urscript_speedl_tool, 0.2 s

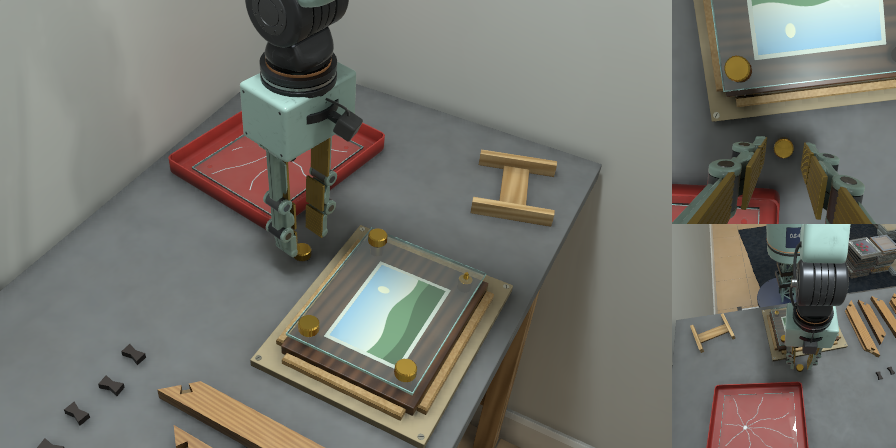R -30 755 814, 1 100 -1, -70 0 -71, 44. Camera 808, 2 68 74, 100 -2 0

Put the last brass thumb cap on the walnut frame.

speedl(in_tool([-0.002, 0.002, 0.007, 0.00, -0.02, -0.13]), a=5)
rq_move(192)
